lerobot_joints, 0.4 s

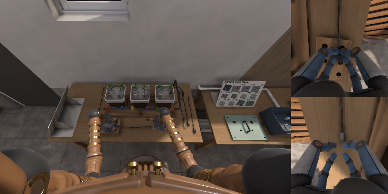R joints -35 -5 17 89 5 -83 64, 474 -114 47, 0 6 -100, 68 -73 -5, 37, tips 0 -28 179, 28 0 179, 0 28 179, -28 0 179. L joints -2 -9 16 94 16 -88 36, 457 288 68, 2 -23 -97, -64 -75 16, 17, tips 0 14 179, 14 -2 179, 2 -23 178, -23 2 177. Torso joints 618. Base. Head 0 57. Camera 103 0 1116, 54 0 -84, 0 -100 0
{"right_j1.pos": -34.6, "right_j2.pos": -5.4, "right_j3.pos": 17.1, "right_j4.pos": 89.1, "right_j5.pos": 5.2, "right_j6.pos": -82.9, "right_j7.pos": 63.8, "right_grip.pos": 19, "right_thumb_x.pos": 0.0, "right_thumb_y.pos": -27.9, "right_thumb_z.pos": 179.1, "right_index_x.pos": 27.9, "right_index_y.pos": 0.2, "right_index_z.pos": 178.7, "right_middle_x.pos": 0.2, "right_middle_y.pos": 28.3, "right_middle_z.pos": 179.2, "right_ring_x.pos": -27.6, "right_ring_y.pos": 0.1, "right_ring_z.pos": 178.9, "left_j1.pos": -2.4, "left_j2.pos": -8.6, "left_j3.pos": 16.2, "left_j4.pos": 94.0, "left_j5.pos": 15.6, "left_j6.pos": -87.8, "left_j7.pos": 35.9, "left_grip.pos": 9, "left_thumb_x.pos": 0.0, "left_thumb_y.pos": 13.7, "left_thumb_z.pos": 178.8, "left_index_x.pos": 13.5, "left_index_y.pos": -1.6, "left_index_z.pos": 178.8, "left_middle_x.pos": 1.6, "left_middle_y.pos": -22.9, "left_middle_z.pos": 177.7, "left_ring_x.pos": -23.3, "left_ring_y.pos": 2.0, "left_ring_z.pos": 177.2, "t1.pos": 617.5, "forward.pos": 0.0, "left.pos": 0.0, "turn_left.pos": 0.0, "pan.pos": 0.0, "tilt.pos": 57.2}

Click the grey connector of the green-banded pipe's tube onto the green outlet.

{"right_j1.pos": -36.4, "right_j2.pos": -1.5, "right_j3.pos": 14.6, "right_j4.pos": 82.9, "right_j5.pos": 3.8, "right_j6.pos": -80.2, "right_j7.pos": 63.7, "right_grip.pos": 19, "right_thumb_x.pos": 0.0, "right_thumb_y.pos": -27.9, "right_thumb_z.pos": 179.2, "right_index_x.pos": 27.8, "right_index_y.pos": 0.2, "right_index_z.pos": 178.7, "right_middle_x.pos": 0.3, "right_middle_y.pos": 28.0, "right_middle_z.pos": 179.0, "right_ring_x.pos": -27.5, "right_ring_y.pos": 0.1, "right_ring_z.pos": 179.0, "left_j1.pos": -2.4, "left_j2.pos": -8.6, "left_j3.pos": 16.2, "left_j4.pos": 94.1, "left_j5.pos": 15.6, "left_j6.pos": -87.9, "left_j7.pos": 35.9, "left_grip.pos": 1, "left_thumb_x.pos": 0.0, "left_thumb_y.pos": 6.8, "left_thumb_z.pos": 175.0, "left_index_x.pos": 2.7, "left_index_y.pos": 0.3, "left_index_z.pos": 173.1, "left_middle_x.pos": 0.4, "left_middle_y.pos": -15.2, "left_middle_z.pos": 174.1, "left_ring_x.pos": -16.5, "left_ring_y.pos": 0.0, "left_ring_z.pos": 173.7, "t1.pos": 617.6, "forward.pos": 0.0, "left.pos": 0.0, "turn_left.pos": 0.0, "pan.pos": 0.0, "tilt.pos": 57.3}
